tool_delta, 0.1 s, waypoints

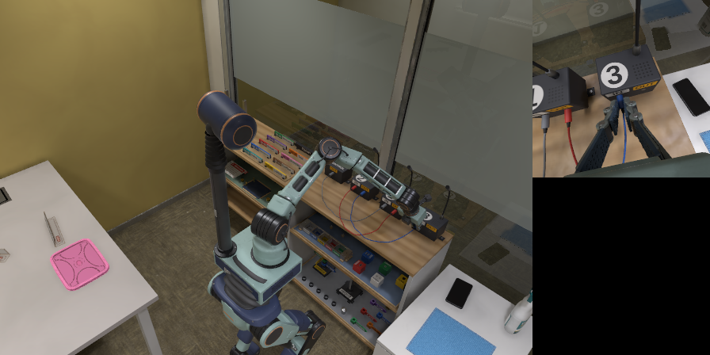R 635 1289 1245, 40 85 34, 66 -1 -75, 13. Base. Camera 1351, -1 63 77, 100 1 0

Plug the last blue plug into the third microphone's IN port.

R500500500500499500539 B500500500
